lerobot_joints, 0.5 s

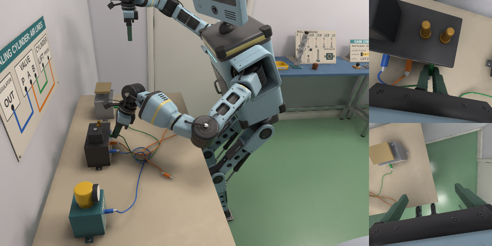R joints 145 28 -95 72 -68 107 -133, 550 -190 340, 0 -1 -100, 0 -100 1, 110. L joints 84 40 -51 93 51 -88 39, 628 272 60, 41 -1 -91, 0 -100 1, 11. Torso joints 417. Base. Camera 535 1170 715, -18 -81 -56, -98 18 6
{"right_j1.pos": 145.3, "right_j2.pos": 27.7, "right_j3.pos": -94.7, "right_j4.pos": 72.2, "right_j5.pos": -67.8, "right_j6.pos": 107.0, "right_j7.pos": -133.4, "right_grip.pos": 100, "left_j1.pos": 83.7, "left_j2.pos": 39.9, "left_j3.pos": -51.0, "left_j4.pos": 92.8, "left_j5.pos": 50.7, "left_j6.pos": -87.9, "left_j7.pos": 38.9, "left_grip.pos": 10, "t1.pos": 416.7, "forward.pos": 0.0, "left.pos": 0.0, "turn_left.pos": 0.0}

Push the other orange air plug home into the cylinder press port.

{"right_j1.pos": 145.3, "right_j2.pos": 27.7, "right_j3.pos": -94.7, "right_j4.pos": 72.2, "right_j5.pos": -67.8, "right_j6.pos": 107.0, "right_j7.pos": -133.4, "right_grip.pos": 100, "left_j1.pos": 83.8, "left_j2.pos": 39.8, "left_j3.pos": -51.2, "left_j4.pos": 92.9, "left_j5.pos": 50.5, "left_j6.pos": -88.4, "left_j7.pos": 39.0, "left_grip.pos": 29, "t1.pos": 416.7, "forward.pos": -0.2, "left.pos": 0.0, "turn_left.pos": 0.0}
